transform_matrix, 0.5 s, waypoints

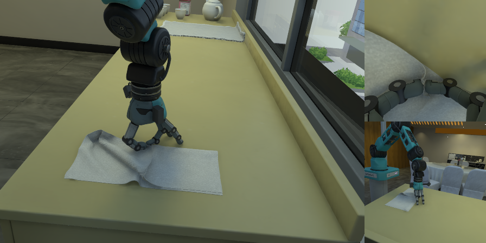R 521 -198 2, 3 -3 -100, 64 -77 4, 0, tips 0 -9 107, 19 77 116, 0 5 107, -19 76 116. Camera -99 -272 385, 89 0 -45, 4 -100 8
matrix: 0.768 0.640 0.025 0.521 0.641 -0.767 -0.033 -0.198 -0.002 0.042 -0.999 0.002; gripper: 0.000; thumb: 0.000 -0.009 0.107; index: 0.019 0.077 0.116; middle: 0.000 0.005 0.107; ring: -0.019 0.076 0.116

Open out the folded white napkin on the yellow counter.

matrix: 0.768 0.640 0.020 0.522 0.640 -0.767 -0.028 -0.193 -0.002 0.034 -0.999 0.019; thumb: 0.000 -0.005 0.105; index: 0.019 0.068 0.121; middle: 0.000 0.000 0.105; ring: -0.019 0.067 0.121
